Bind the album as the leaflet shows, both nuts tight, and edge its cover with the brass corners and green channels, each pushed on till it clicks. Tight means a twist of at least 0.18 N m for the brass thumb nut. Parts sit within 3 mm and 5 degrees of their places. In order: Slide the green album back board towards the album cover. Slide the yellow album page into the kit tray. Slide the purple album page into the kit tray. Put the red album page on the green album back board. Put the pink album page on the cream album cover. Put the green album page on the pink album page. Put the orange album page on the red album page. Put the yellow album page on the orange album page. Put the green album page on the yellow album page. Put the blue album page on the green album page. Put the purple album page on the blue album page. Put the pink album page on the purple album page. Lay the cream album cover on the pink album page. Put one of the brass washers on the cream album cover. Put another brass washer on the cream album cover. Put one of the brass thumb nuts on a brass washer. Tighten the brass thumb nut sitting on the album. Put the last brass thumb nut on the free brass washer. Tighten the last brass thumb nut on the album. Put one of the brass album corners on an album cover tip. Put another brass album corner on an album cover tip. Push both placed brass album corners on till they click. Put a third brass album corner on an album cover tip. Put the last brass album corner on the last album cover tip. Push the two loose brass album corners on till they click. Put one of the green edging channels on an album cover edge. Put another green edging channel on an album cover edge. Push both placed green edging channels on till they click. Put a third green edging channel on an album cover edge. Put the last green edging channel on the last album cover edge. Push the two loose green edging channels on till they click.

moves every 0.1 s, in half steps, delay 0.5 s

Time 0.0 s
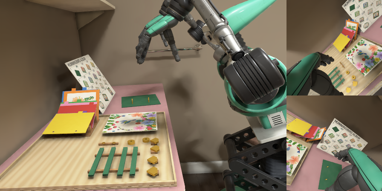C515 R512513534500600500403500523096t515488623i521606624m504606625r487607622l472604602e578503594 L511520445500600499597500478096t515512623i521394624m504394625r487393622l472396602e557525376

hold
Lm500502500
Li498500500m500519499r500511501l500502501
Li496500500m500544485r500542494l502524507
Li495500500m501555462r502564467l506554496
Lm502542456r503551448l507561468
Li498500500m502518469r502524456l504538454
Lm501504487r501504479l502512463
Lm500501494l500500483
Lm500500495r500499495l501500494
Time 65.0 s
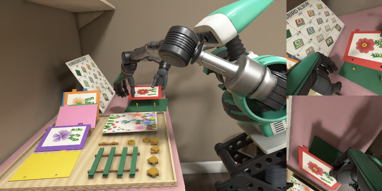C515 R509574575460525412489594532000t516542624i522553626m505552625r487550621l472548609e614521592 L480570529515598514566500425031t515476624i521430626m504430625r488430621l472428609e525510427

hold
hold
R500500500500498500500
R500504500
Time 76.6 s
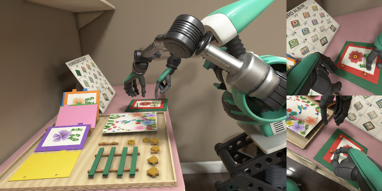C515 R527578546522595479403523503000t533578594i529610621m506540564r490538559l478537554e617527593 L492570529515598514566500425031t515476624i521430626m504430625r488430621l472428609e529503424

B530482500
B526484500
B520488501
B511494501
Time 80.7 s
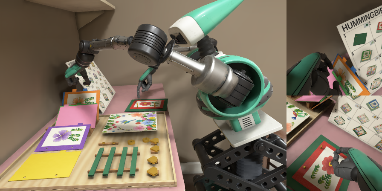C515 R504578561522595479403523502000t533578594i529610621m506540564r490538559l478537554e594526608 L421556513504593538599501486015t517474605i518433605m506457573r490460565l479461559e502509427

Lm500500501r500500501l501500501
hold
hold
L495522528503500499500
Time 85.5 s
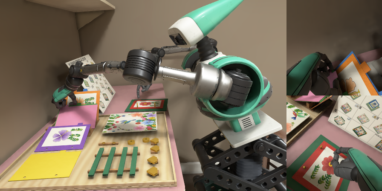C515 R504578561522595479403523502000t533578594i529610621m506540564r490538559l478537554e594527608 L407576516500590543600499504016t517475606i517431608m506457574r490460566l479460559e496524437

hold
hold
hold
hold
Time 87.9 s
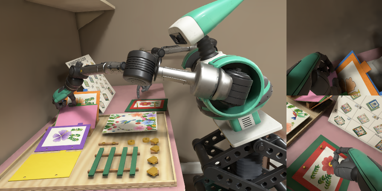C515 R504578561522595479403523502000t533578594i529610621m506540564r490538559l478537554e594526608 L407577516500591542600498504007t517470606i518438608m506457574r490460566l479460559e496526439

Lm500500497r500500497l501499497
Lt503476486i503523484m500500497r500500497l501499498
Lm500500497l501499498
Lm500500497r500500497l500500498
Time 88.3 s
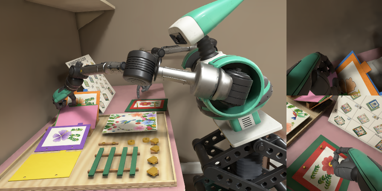C515 R504578561522595479403523502000t533578594i529610621m506540564r490538559l478537554e594526608 L407577516500591542600498504006t518469607i519439608m506457573r490460565l478460558e496526439

Lt503476485m500500497l500500498
L501492496504500501500m500500497r500499497l500500498
L502476488510500501500e502484473
L502456473520500502500m500499497r500499498l500499498e504476447
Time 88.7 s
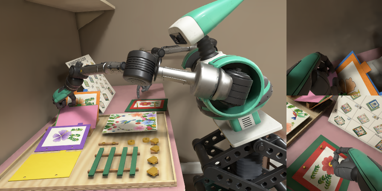C515 R504578561522595479403523502000t533578594i529610621m506540564r490538559l478537554e594526608 L407577516500591542600498504006t517469607i518439609m506457569r490460561l479459555e496526439

L502442459529500501500e507478425
L504434447535500503500
L505440437535500503500t502475483m500499499r499499499
L505448430535500501500
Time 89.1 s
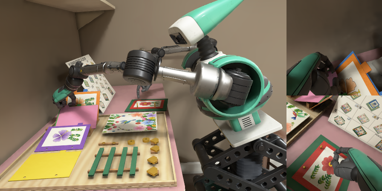C515 R504578561522595479403523502000t533578594i529610621m506540564r490538559l478537554e594527608 L407575515500589545600499503006t517469608i518439609m506457565r490459558l479459552e496524436

L504456426535500501500t503480487i504517489r499498499
L505460424535502503500t502485491i503514492e521528412
L506460428533502502500t499506504i499497505m500502512r500502510l501503509
L504472455521500500500t499502503i499500504
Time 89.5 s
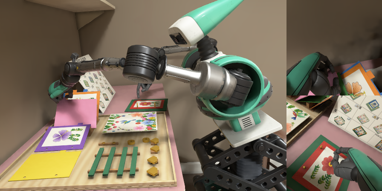C515 R504578561522595479403523502000t533578594i529610621m506540564r490538559l478537554e594527608 L408562505498577564600499503000t518464606i519446605m506455563r490459557l478458551e498521418

Lt499499502
Lt500496501
Lt500498499i500502499
Lt501491494i502510493m500500498r500500498l500499498
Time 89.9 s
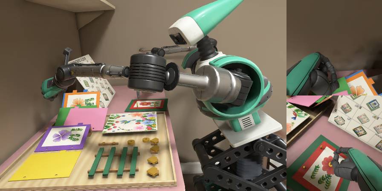C515 R504578561522595479403523502000t533578594i529610621m506540564r490538559l478537554e594527608 L408554492498561579600500503000t518459604i520449605m506455563r490457556l478459551e501524404

Lt501496497i501506497m500500497r500500497l501500497
L502496494502500501500t501498499i501503499m500500497l501500497
L502492486506500502500i500502499m500500497r500500497l501500497
L502472486t500498499i500501499m500500497r500500497
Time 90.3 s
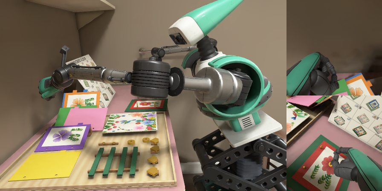C515 R504578561522595479403523502000t533578594i529610621m506540564r490538559l478537554e594527608 L408552489498556583600499503000t517460607i519448609m506457574r490460566l479461560e503527398

L502450494503500499500r500499498l500499498
L502452501m500499498
L502478501t501499499r500499499
hold
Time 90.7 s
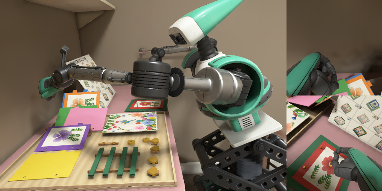C515 R504578561522595479403523502000t533578594i529610621m506540564r490538559l478537554e594527608 L409551488498555584600499503000t517460606i520449608m507457571r490460563l479461557e503527397

hold
hold
R502490501e503486499 L504488501501500503500t500498499e499508497
R502474501499500502500e505460497 L506468502e498518499
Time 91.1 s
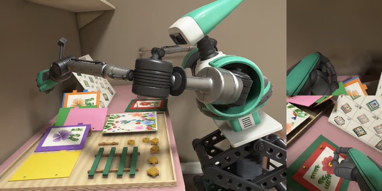C515 R504578561522595479403523502000t533578594i529610621m506540564r490538559l478537554e594527608 L409543487498553585600499503000t517460606i519449608m507456568r490459561l479460555e504526397

R503458499e506438500 L506450500499502502500e500516508
R504446499e503434503 L505440497499500502500e500508519
R504442501e501438504 L503440499499500502500e500504525
R499452502e498444506 L498454499e502496526
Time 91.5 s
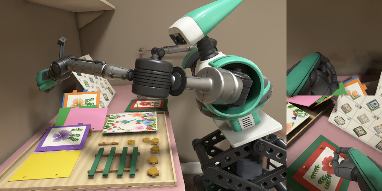C515 R504578561522595479403523502000t533578594i529610621m506540564r490538559l478537554e594527608 L409543486498553585600499503000t518461606i519449608m507456568r490459560l479460555e504526396

R498462499e496452507 L496464501e504490526
R498464499e496456507 L496466501e506488527
R500462500502500501500e496456507 L498466499e505490531
R500468500e494456506 L498472499e508494534
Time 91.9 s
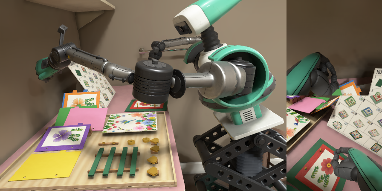C515 R504566561521596479402522502000t533578594i529610621m506540564r490538559l478537554e595513608 L410530486497553585600501503000t517461606i519449608m507456568r490459560l479460555e504528399

R500482500e492458506 L496486499e508498536
R498496499501500498500e492474504 L496500501e504510528
L497506501499498497500e500514515
Le499510504
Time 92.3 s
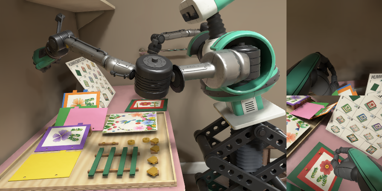C515 R504558561521595479403522502000t533578594i529610621m506540564r490538559l478537554e594503609 L409522486498553585600500503000t517461606i519449608m507456568r490459560l479460555e505526406

L498494499500500500500
hold
Lt500499499 B499500498
B493502487
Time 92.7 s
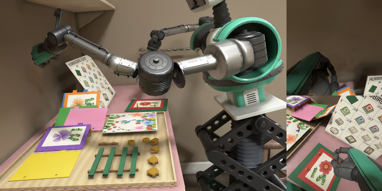C515 R504556561522595480403523502000t533578594i529610621m506540564r490538559l478537554e592497610 L409522487498553585600499503000t517461606i519449608m507456568r490459560l479460555e506527411

L502498501 B485504469
B477507453
B472508443
B470509439
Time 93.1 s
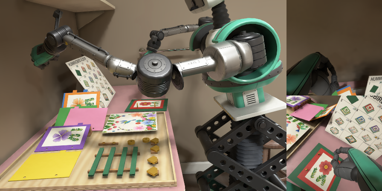C515 R504556561522595480403523503000t533578594i529610621m506540564r490538559l478537554e593497610 L409521487498553585600499503000t517461606i519449608m507456568r490459560l479460555e506527412

B472508442
B477507453
B486504469
hold
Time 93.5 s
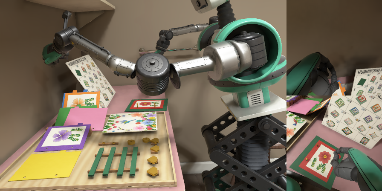C515 R519556568520595478404523513000t533578594i529610621m506540564r490538559l478537554e608497608 L417522504507553584600499492000t517461606i519449608m507456568r490459560l479460555e506527417

hold
hold
Lt501498499
hold
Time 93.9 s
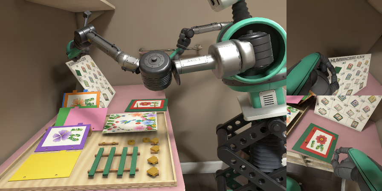C515 R545555575516596475407523528000t533578594i529610621m506540564r490538559l478537554e643497599 L434521528520553582597499477000t517461606i519449608m507456568r490459560l479460555e508527430

hold
Lt500498499
hold
hold
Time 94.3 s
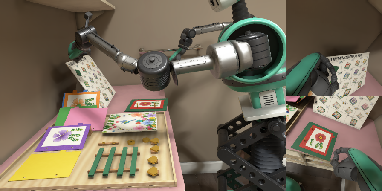C515 R545556575516595475407523528000t533578594i529610621m506540564r490538559l478537554e644497599 L433522529521553582597499476000t517461606i519449608m507456568r490459560l479460555e508527431

hold
Rt500499501
Rt500490511i498499501m500499506r500499502
Rt496467526i496498502m500504531r500496517l502496507 L500500500
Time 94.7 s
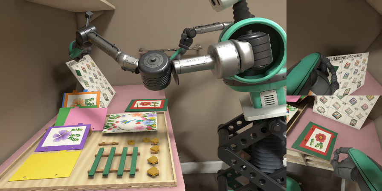C515 R545556575516595475407523528000t533578594i529610621m506540564r490538559l478537554e644497599 L434521529521553582597499476000t517461606i519449608m507456568r490459560l479460555e508527430

Rt489432531i494497503m499526554r498516551l501500533
Rt485427519i494496502m498559551r497548561l497528552
Rt486441503m499556530r497571542l492567540
Rt491469495r499556513l493561518
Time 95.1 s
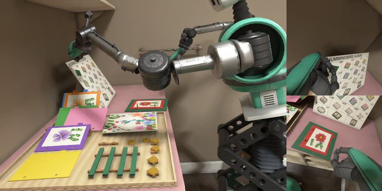C515 R545556575516595475407523528000t533576597i528610621m506540565r490537559l478537554e644497599 L434521529521553582597499476000t517461606i519449608m507456568r490459560l479460555e508527430

Rm500518500l498536497
Rm500510499r500509498l500513495
Rl500508496
Rt500499500l500506497
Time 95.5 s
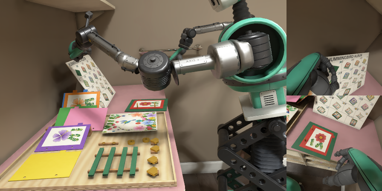C515 R545556575516595475407523528080t519501627i522606624m504588625r488578623l474562608e643497599 L434521529521553582597499476000t517461606i519449608m507456568r490459560l479460555e508527430

hold
hold
R477496480493514502500t500504501i500491501m500496500r500496500l500497502 L495502488493498502500
R454494460487526502500t500509501i500486501m500490500r500490500l500492504 L490504478484496503500t500503500i499495500m500500502r500500502l500500502
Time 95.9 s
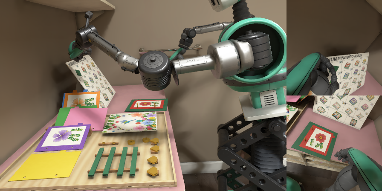C515 R545556575516595475407523528096t515488623i521605624m504606625r487606621l472602604e643497599 L434521529521553582597499476000t517461606i519449608m507456568r490459560l479460555e508527430

R444492453484530503500t500514501i500484501m500487500r500488500l500491505 L487498475480494504500t500510501i499486501m500499503r500499503l500501502
R443492455482532503500t500513501i500486500m500487500r500488500l500492504 L487490475480494504500t500514501i498483500m500499504r500500504l500502503
R445492453482532503500i500486500m500488500r500488500l501494503 L489480474482494505500t500512502i498487500m500500502r500500502l500501503
R446492452484532505500i500487500m500488500r500488500l501491502 L489476474482494505500t500506501m500501504r500500502
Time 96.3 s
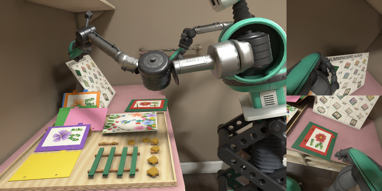C515 R544555575516595474407523529096t515488623i521605624m504606625r487606621l472604602e644497599 L434521529521554582597499476000t517461606i519449608m507456568r490459560l479460555e508527430

R444492451484532505500t500501498i500489500m500488500r500488500l500490501 L489476476482494505500t500502500r500500502
R444492451484532503500t500507499i500495500m500488500r500488500l500488501e408580494 L489480476480494504500t500500499
R444494451484532503500t500510499i500497500m500495500r500495500l500489500e412562487 L489490476480494504500r500501501
R446494452484532505500t500511500m500495500r500495500l500495500 L489502476482494505500
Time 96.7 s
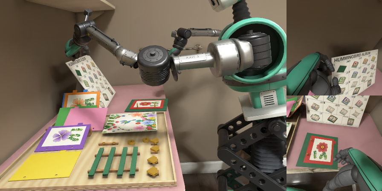C515 R531554563505590458417527548067t515504626i521583625m504589625r487590621l472593608e626516608 L430520522515566573598499481014t517473607i517433608m507455572r490459564l479462558e507522429

R446496452482530505500i500501500m499500500r500497500l500496500 L489522476482494505500
R446496452482530503500t501509499i500494499m500496499 L488536477482494505500
R447500450484532503500t500501500i500499500m500498500 L491548481484496503500
R447502450484532505500t500501500i500501500m501500500 L492552485487496502500
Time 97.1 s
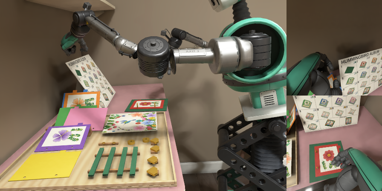C515 R520552554493585448428531562051t515508624i521573625m504576625r487577621l472581609e612532608 L428517517510575565599500485016t517475607i517431608m507456574r490459566l478461559e507517430

R447502450482532505500t501515497i500495499m500497499 L492554485489496501500
R446504452482532503500t500502500i500501500m500500501 L495554488491498501500
R446508452484532503500t500506499i500497500m500498500 L495556490491498501500e504520487
R447512450484532505500t499494502i500504501m500501501 L495556490493498502500e502516488
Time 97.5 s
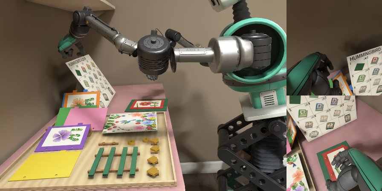C515 R507551543478578441442539572037t515519624i521570625m504573625r488574621l472575609e594541603 L425523512504584555599502489016t517475606i517431608m507456575r490460566l478461559e507515430

R447512450484532505500 L495556490493498502500
R447514450482532505500t500496501 L497556491493498502500
R447516450482532505500 L498558493493498502500
R447520450482532503500e457514444 L496556492493498502500
